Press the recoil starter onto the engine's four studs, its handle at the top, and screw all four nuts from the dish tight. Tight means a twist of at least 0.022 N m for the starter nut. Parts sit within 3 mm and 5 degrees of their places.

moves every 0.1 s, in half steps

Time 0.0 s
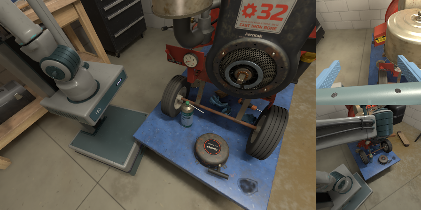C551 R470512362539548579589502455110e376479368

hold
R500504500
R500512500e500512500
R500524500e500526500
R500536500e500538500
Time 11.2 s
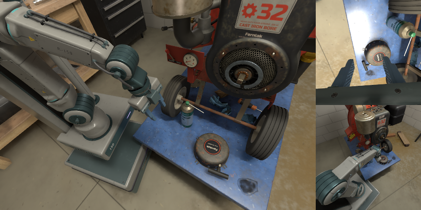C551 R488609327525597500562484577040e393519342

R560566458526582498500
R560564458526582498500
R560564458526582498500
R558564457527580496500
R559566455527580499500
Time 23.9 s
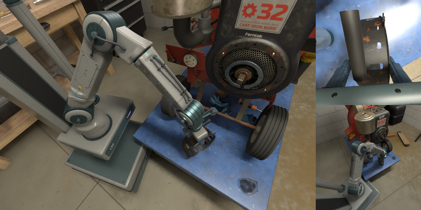C551 R523658325515599507548499412068e458542355

R508498496489498498500
R517496490479496495500
R522498481470490494500
R522500481467484492500
R521502480465480491500
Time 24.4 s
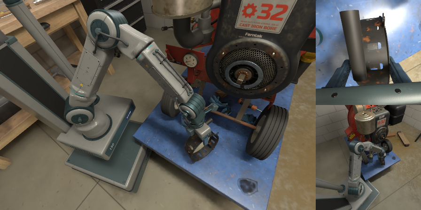C551 R527657323518598491554482418068e458543362

R517504478465476491500
R513506470468474490500
R507502464474474492500
R501490460486474495500
R496472456497474498500
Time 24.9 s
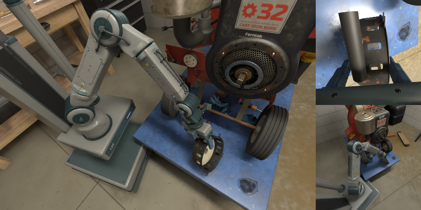C551 R529658315529592473569460439067e458543365

R493450447499474497500
R491440446498470499500
R495458465500458500500
R498482492501448498500
R501490506501442498500
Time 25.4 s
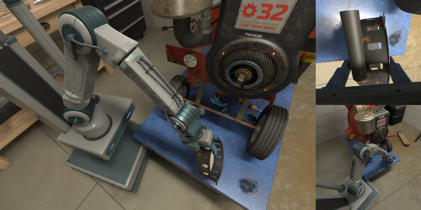C551 R528649305537592486585460467067e449534343

R501480506498442499500
R504470508498442499500
R508456510501442498500
R509440508501440498500
R512424511500442500500
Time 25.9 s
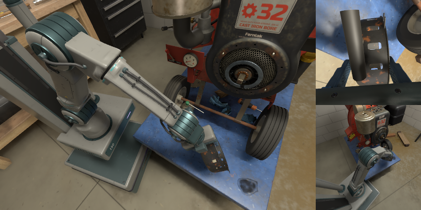C551 R530640307539592508590460516067e441532327

R514412514498448499500
R518408517499452497500
R518406517501458498500
R519404518501464498500
R519404518499470497500
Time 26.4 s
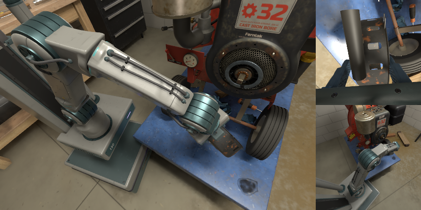C551 R534617311532592523575460553067e438530325

R521406519499474497500
R521406519501476498500
R521406519501476498500
R521408519501478498500
R522408522501480498500
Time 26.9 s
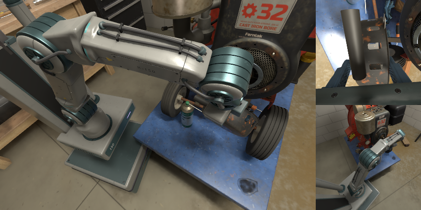C551 R539592315526592530561460569067e440532325

R522408522501482498500
R520414521502484497500
R512446511
R503478502
hold
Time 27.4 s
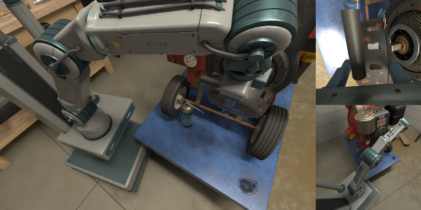C551 R543576319523591533553459575067e445535325

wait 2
R500496500
Re501488503
Re498476503
Re497468501
Re497466498
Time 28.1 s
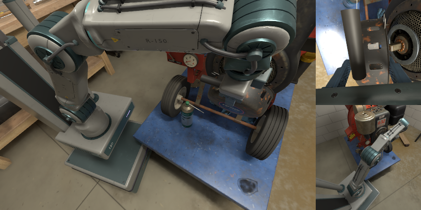C551 R543577319523591533553459574067e445531325

Re497462498
Re498458499
Re498458499
Re499462497
Re499466497
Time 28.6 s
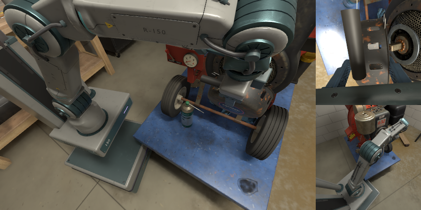C551 R543577319524591533553459574067e445520325

Re501470498
R498492499e501476498
Re501482498
hold
hold
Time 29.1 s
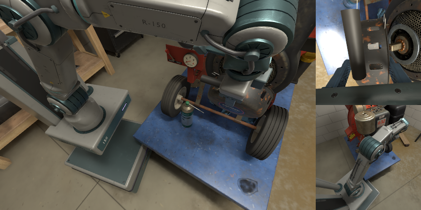C551 R543577319523591533553459574067e445515325

hold
hold
R504486522497496505500
R513478545493494510500
R524474554488494511500
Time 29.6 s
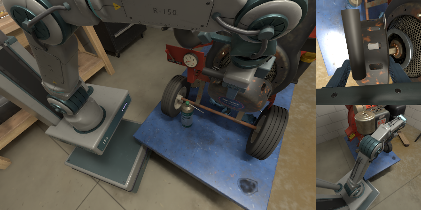C551 R545574325517594530553466578067e448516327

R526476544485498512500
R523478535483500510500
R517480528486500510500
R513480521487500508500
R512482518487500508500
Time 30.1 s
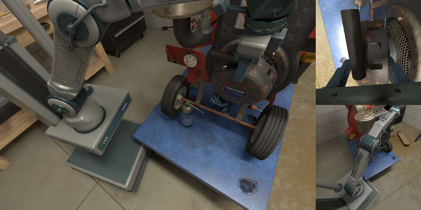C551 R550570332507598516555482582067e458523334

R510484517491500506500
R510488514492500504500
R508492513495500504500
R508494513496500502500
R508498513500500500500
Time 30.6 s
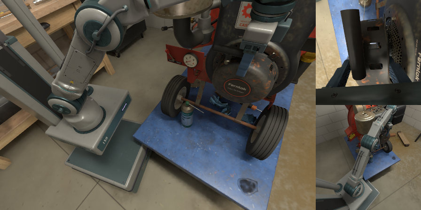C551 R552569335500600506556495583067e466529338

R507500512501500498500
R505500513
hold
hold
R504496512
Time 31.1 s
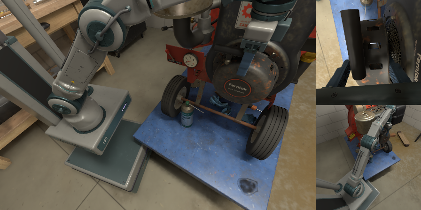C551 R552569335499600503556498582067e467530339

hold
hold
hold
R498496503509498494500
R492494497512498493500
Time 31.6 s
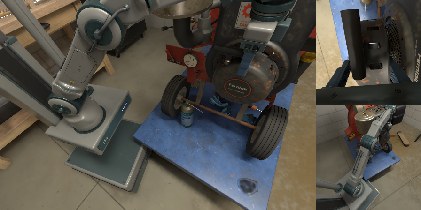C551 R552570335501600505556496583067e466529339

R492494497
R494496494
R498496499
R500494500497500501500
R501494503
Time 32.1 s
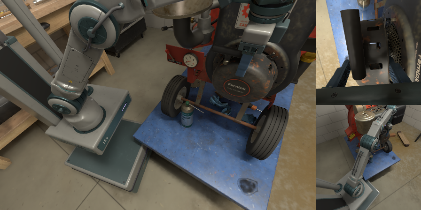C551 R551569336502600508555493583067e464527338

R502494504499500502500
R502494504499500502500
R504496505
hold
R499494504
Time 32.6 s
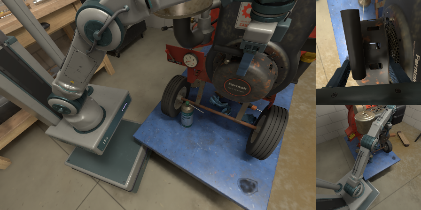C551 R552570336500600506555495583067e466529338

R499494504500500500500
hold
hold
R501490503513500492509
R503486507524500482500
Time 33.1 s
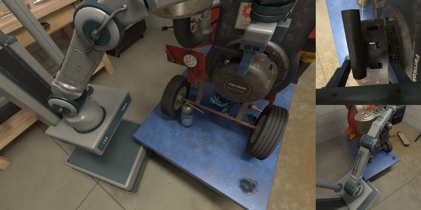C551 R552570336501600507555493583067e465529338

R505480511532502478500
R504482505531502480500
R502484501527500482500
R500484500526500483500
R500488500523500484500
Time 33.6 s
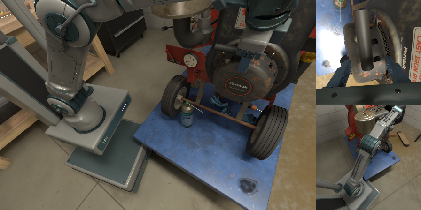C551 R553565338520592534551461576066e456521331

R499500494518500488500
R499502497518500488500
R503502499521500487500
hold
R501500503505500496500
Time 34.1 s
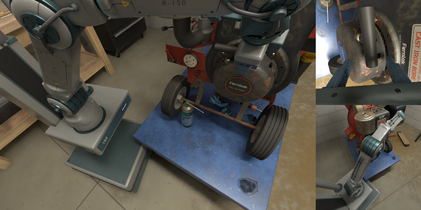C551 R553565337528584546547446570066e450518326

hold
hold
R502500504508500496500
R504498505517500490504
R502500504521500487500
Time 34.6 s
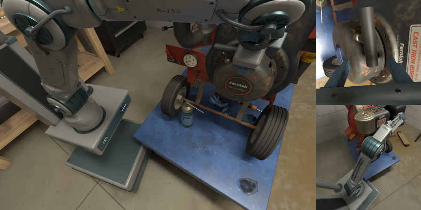C551 R553565337532579553544438565071e448517325

R503504502522500486506
R504504501523500484500
R504504498527498482507
R504502501528498480500
R504502498527500482500
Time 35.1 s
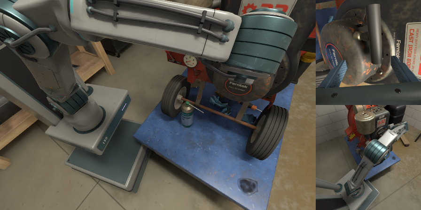C551 R554565336542561567533421551085e445517318

R506502502521500487500
R505500503514500490500
R507502507509500494500
hold
hold
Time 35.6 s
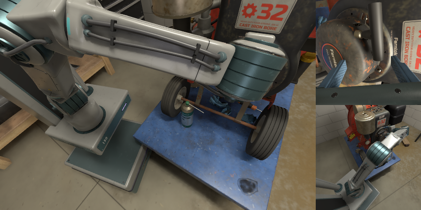C551 R554565335546551573528414542085e443517314

hold
R501490503502500497503
R494478494
R480466472
R473470455506502502522
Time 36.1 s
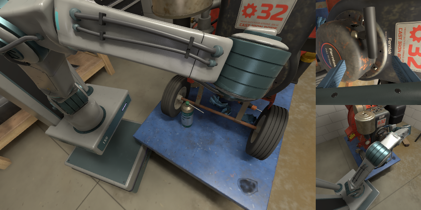C551 R552561334546550574527413542088e441516314

R475502462522514517500
R486540478541524532500
R492556487552528540500
R492554490554528541500
R491550492553526543500
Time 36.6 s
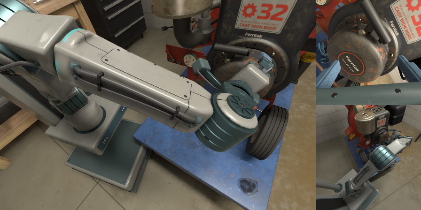C551 R548570327550533580559419497110e440519308

R491552492555522544500
R491556492555518544500
R491558492555516544500
R490564491556516545500
R489572488556514545500
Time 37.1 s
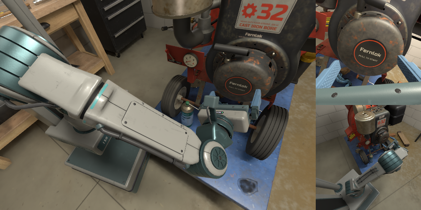C551 R545586324554512583580464453110e444527298

R489580488556510545500
R490582486552508540500
R494554491534504525500
R497518498
hold
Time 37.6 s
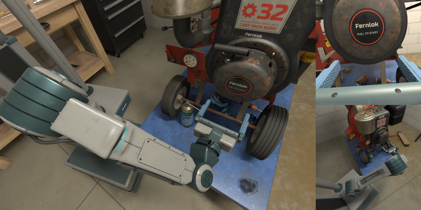C551 R543599322556499583583500444110e449538289

R500500500
R504500505
R518500524
R531500543
R530500545
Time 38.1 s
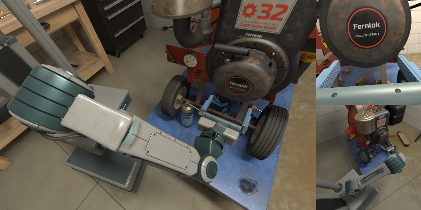C551 R548599328556499583583499444110e451539291

R522500532
R514500522
R510500517
R509498516
R508500510
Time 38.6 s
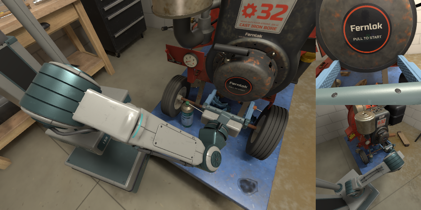C551 R551599333556500583583499444110e454540293

R506500509
hold
R504498505
R503498507
hold
R506492506502500504500
R507488504503500507500
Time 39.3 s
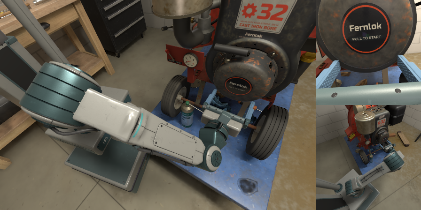C551 R551599333556500583583501444110e454540293

R506484506504500505500
R503486507505500503500
R501484506
R500482507501500498500
hold
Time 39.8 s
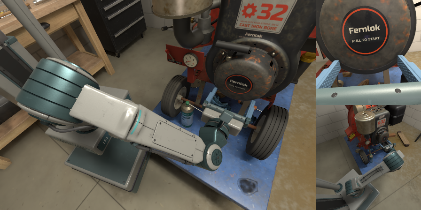C551 R551598333556501583583503444110e453538294

hold
R499492512501500496500
R498496513499500494500
R501500513497500493500
R502502511497498493500
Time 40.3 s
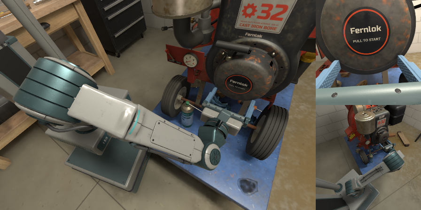C551 R551598333557500582582500443110e453538294

R506502509499498497500
R510500509502496501500
R509500511
R508500513498498499500
R509500516
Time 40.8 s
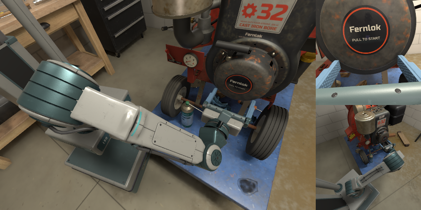C551 R551598333557499582582500443110e454539294

R510500517
R509500518
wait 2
R497498498500500500460
R485488483500500500460
R479450474499498502460
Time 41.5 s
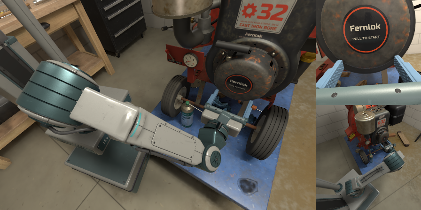C551 R550598332556499583583500444077e453538293

R486408481497500501483
R493392486
R499400494
R506436506
R510474514
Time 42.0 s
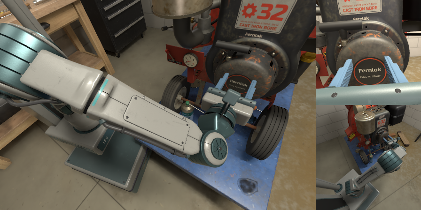C551 R548575329556500583583499444060e444526299

R515494520
R515498524
R510500517
R508500513
R507500512
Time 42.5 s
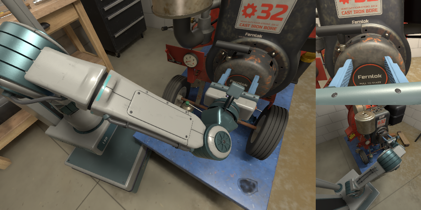C551 R551574332556500583583499444061e445526300

R507500512500500500500
R505500513
R503500509500500500483
R489500488
R471498461500500500484
R461496443
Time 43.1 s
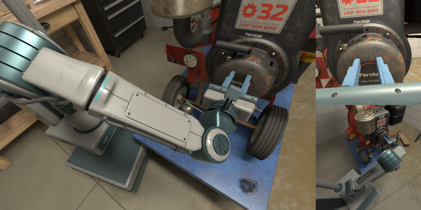C551 R549574331555500583583499445030e444526299

R466500446
R481502468
R493500486
hold
hold
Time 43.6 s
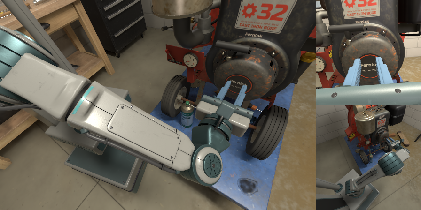C551 R543573321556500583583499444028e441525297

R499502502
R499510502e500508500
R501524503e500522500
R502540501e500536500
R502550501e502544497
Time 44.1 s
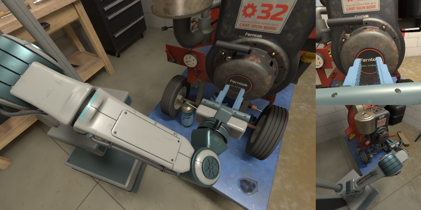C551 R543578322556500583583499444028e441530297

R500548500e501544498
R500542500e500542500
R500540500e499540502
R500540500e499540502
R500534500e496538502
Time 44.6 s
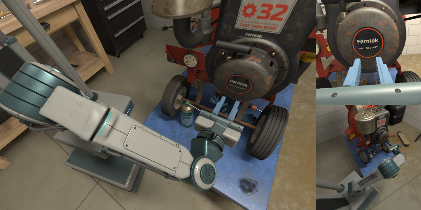C551 R543591322556500583583499444028e441541296

R500522500e495530504
hold
hold
hold
hold
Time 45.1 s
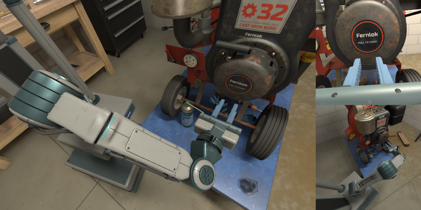C551 R543593322556500583583499444028e441545297

hold
R467520528482494495489
R434540555463488490500
R419544566457482488500
R420546564457480488500
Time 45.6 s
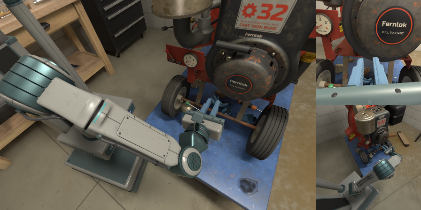C551 R534599329552511585585486450017e436539303

R419546566457478485500
R421546567458478484500
R422544566458476484500
R424544567460474485500
R424544567461472483500
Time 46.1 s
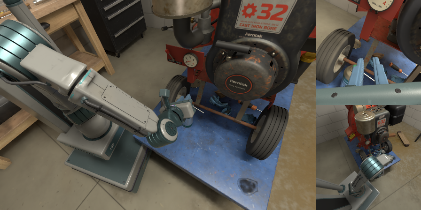C551 R511612349537541584588457482017e427528317

R425544568462470481500
R426542571462468481500
R429542570465466481500
R429540570465464481500
R433540571466464479500
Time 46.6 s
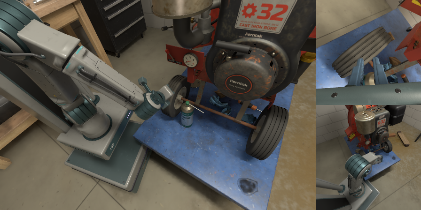C551 R492624368523563575578442525017e419522331

R435540575467462478500
R437542576467462478500
R442540579466460475500
R448540581467456473500
R457540582469454474500
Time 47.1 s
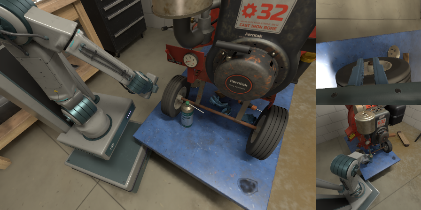C551 R476635389514580559546442567017e413520343

R465540585469452474500
R476538585469450472500
R489536584470452470500
R503530577475458473500
R516524566480464477500e545516547
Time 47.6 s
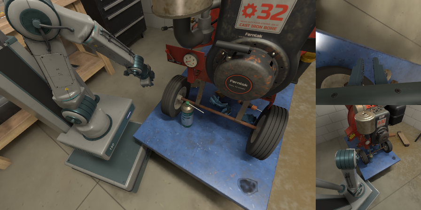C551 R470644409514590542502457590017e423522349

R521522558482468480500e535516555
R530524556479468481500e528518569
R543526558477466480500e527522578
R556526557476466479500e525528584
R571526555476468479500e524534589
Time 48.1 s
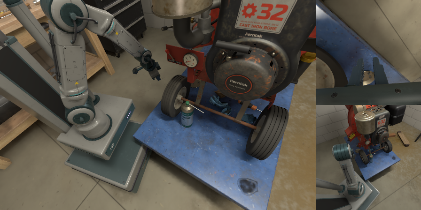C551 R481652427520594528464481591017e432528368

R582526553475468480500
R591526547472472484500
R595526542474476485500
R596526536476478489500
R599524533477480492500
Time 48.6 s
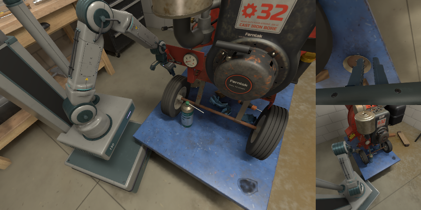C551 R504659439529595512441508580017e443542388

R599524528477482494500
R599524525479482495500
R601524522479484498500
R589522519482488498500
R551514510491494499500
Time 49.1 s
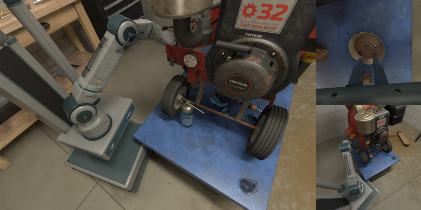C551 R530666446530595497430524567017e458562397

hold
hold
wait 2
R500498500
hold
R500498500
